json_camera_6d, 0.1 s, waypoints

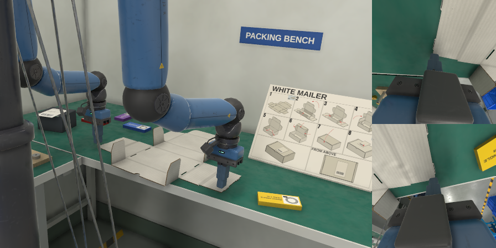R 107 176 1004, -7 95 32, 83 23 -51, 0. L -335 59 1276, -5 95 30, 83 20 -51, 0. Base. Camera 502, 6 -95 -31
{"right": {"position": [0.107, 0.176, 1.004], "rotation": [0.555, -0.223, 0.801, 0.828, 0.234, -0.509], "gripper": 0.000}, "left": {"position": [-0.335, 0.059, 1.276], "rotation": [0.552, -0.228, 0.802, 0.833, 0.205, -0.514], "gripper": 0.000}, "base": [0.000, 0.000, 0.000]}

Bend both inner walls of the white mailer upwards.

{"right": {"position": [0.124, 0.191, 0.994], "rotation": [0.555, -0.223, 0.801, 0.829, 0.224, -0.512], "gripper": 0.000}, "left": {"position": [-0.356, 0.065, 1.290], "rotation": [0.552, -0.225, 0.803, 0.832, 0.217, -0.511], "gripper": 0.001}, "base": [0.000, 0.000, 0.000]}
